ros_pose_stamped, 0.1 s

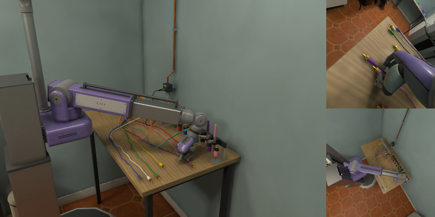R 525 -422 1, 21 6 -98, -98 6 -21, 0, tips 18 37 105, 19 57 102, 7 33 74, -8 29 67, -17 31 60. Base. Camera -190 -1332 742, 49 79 -36, 85 -53 0
pose: {position: {x: 0.5245, y: -0.4215, z: 0.0010}, orientation: {x: -0.682, y: 0.723, z: -0.050, w: 0.097}}
gripper: {position: 0.0000}
thumb: {thumb_x: 0.0183, thumb_y: 0.0372, thumb_z: 0.1049}
index: {index_x: 0.0193, index_y: 0.0567, index_z: 0.1021}
middle: {middle_x: 0.0068, middle_y: 0.0328, middle_z: 0.0740}
ring: {ring_x: -0.0078, ring_y: 0.0288, ring_z: 0.0674}
little: {little_x: -0.0172, little_y: 0.0308, little_z: 0.0599}
base: {forward: 0.0000, left: 0.0000, turn_left: 0.000}

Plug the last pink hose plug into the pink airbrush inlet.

pose: {position: {x: 0.5244, y: -0.4223, z: 0.0379}, orientation: {x: -0.707, y: 0.699, z: -0.048, w: 0.097}}
thumb: {thumb_x: 0.0208, thumb_y: 0.0602, thumb_z: 0.0869}
index: {index_x: 0.0233, index_y: 0.0382, index_z: 0.0880}
middle: {middle_x: 0.0067, middle_y: 0.0328, middle_z: 0.0734}
ring: {ring_x: -0.0078, ring_y: 0.0289, ring_z: 0.0648}
little: {little_x: -0.0162, little_y: 0.0308, little_z: 0.0590}
base: {forward: 0.0001, left: 0.0000, turn_left: 0.000}
